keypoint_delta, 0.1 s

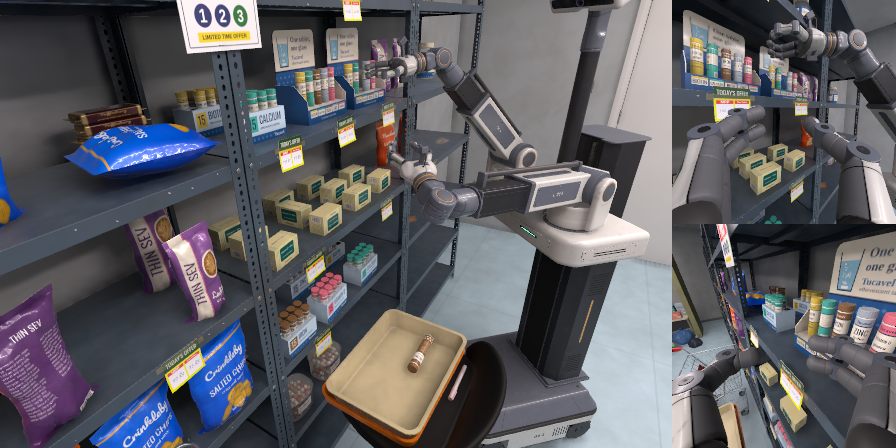R 98 115 1208, -90 11 -42, -42 -3 91, 46, tips 0 -32 130, 12 31 131, -12 31 131. L 177 293 1045, -19 -34 92, 98 1 21, 41, tips 0 30 145, 12 -29 146, -12 -29 147. Camera 1657, -2 45 89, 100 4 0

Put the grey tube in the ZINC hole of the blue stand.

R522510487502502496498508504t500500500i500500500m500500500 L500500500504500501496500499t500501500i500500500m500500500
